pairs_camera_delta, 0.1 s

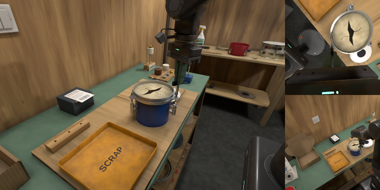R 129 -54 532, -2 87 49, -46 -45 77, 7. Base. Camera 1230, 2 -87 -49

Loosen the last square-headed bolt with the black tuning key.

position x=+0 y=+2 z=+1 rotation rx=+0.1 ry=-0.3 rz=+0.0 grip=-7
